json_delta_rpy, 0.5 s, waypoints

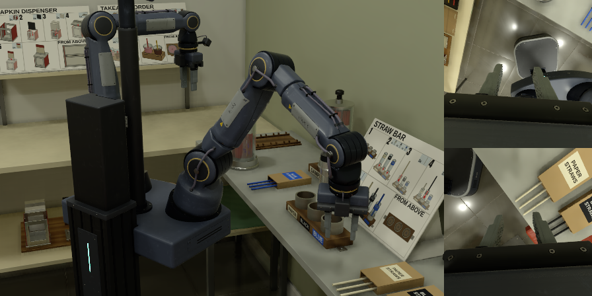R 0 -645 156, 16 8 -98, 42 -91 0, 46. L 389 148 319, 0 0 -100, -24 -97 0, 48. Base. Camera -1141 -1178 799, 75 58 -33, 61 -79 0

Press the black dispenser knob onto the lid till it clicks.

{"right": {"position": {"x": -0.1, "y": -0.1, "z": -0.2}}, "left": {"position": {"x": -0.4, "y": 0.0, "z": 0.1}, "rotation": {"roll": -0.2, "pitch": -0.3, "yaw": 0.3}}, "base": {"forward": -13.7, "left": -73.5, "turn_left": 11.0}}
